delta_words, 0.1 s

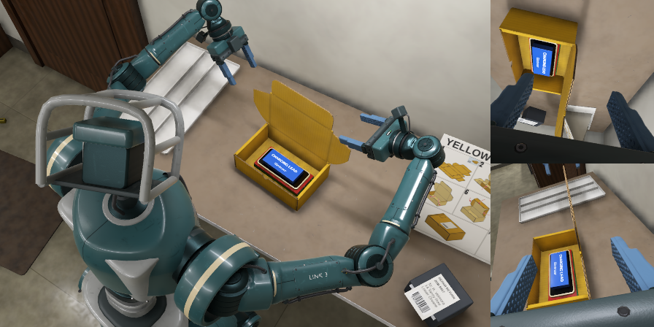R 239 1069 777, -68 39 62, 67 -1 74, 80. L -52 1124 1032, 40 84 -36, 67 0 74, 80. Base. Camera 1366, -3 84 54, 100 4 0

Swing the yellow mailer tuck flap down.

R left 4 down 2 away 5 tipnear 1 close 6 L right 0 B500500500
